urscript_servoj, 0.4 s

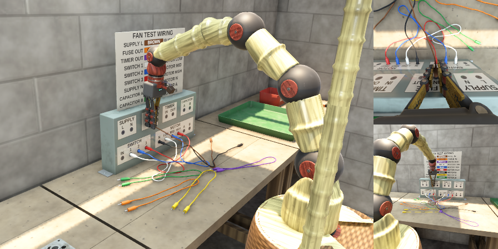R joints 7 25 20 69 1 62 -9, 725 -85 183, 7 0 -100, -3 100 0, 11. Torso joints 129. Base. Camera -177 928 681, 55 -76 -35, -80 -60 4
servoj([0.1267, 0.4309, 0.3576, 1.1975, 0.0113, 1.0787, -0.1617])
rq_move(235)
set_torso([0.129])
set_base([0.000, 0.000, 0.0000])

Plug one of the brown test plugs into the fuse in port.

servoj([0.1248, 0.4584, 0.3449, 1.1628, 0.0117, 1.0802, -0.1581])
rq_move(255)
set_base([0.000, 0.000, 0.0001])
